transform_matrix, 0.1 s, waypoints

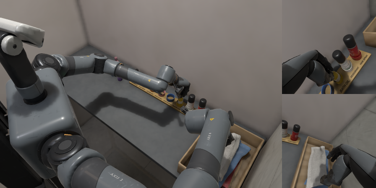R 567 -259 207, -1 -2 -100, 99 -11 -1, 58, tips 17 9 124, 27 84 125, 6 84 125, -16 84 121. L 675 84 94, 0 1 -100, -99 -12 0, 8, tips 17 -33 123, 24 -57 125, 6 -59 125, -13 -52 121. Base. Camera 150 -534 933, 29 63 -72, 89 -46 -4
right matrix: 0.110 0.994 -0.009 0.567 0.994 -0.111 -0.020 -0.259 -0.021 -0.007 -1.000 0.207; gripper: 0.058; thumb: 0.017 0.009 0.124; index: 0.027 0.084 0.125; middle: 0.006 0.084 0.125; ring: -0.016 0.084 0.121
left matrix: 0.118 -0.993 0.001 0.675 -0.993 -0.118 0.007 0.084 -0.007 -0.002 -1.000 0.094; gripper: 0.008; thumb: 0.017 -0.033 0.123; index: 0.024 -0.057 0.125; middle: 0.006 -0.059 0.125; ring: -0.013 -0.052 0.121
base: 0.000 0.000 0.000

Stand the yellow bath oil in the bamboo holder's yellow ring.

right matrix: 0.110 0.994 -0.009 0.568 0.994 -0.111 -0.020 -0.259 -0.021 -0.007 -1.000 0.206; thumb: 0.017 0.010 0.124; index: 0.027 0.083 0.125
left matrix: 0.119 -0.993 0.001 0.675 -0.993 -0.119 0.007 0.084 -0.007 -0.002 -1.000 0.092; gripper: 0.000; thumb: 0.019 -0.045 0.120; index: 0.023 -0.050 0.122; middle: 0.006 -0.054 0.123
base: 0.000 0.000 -0.001
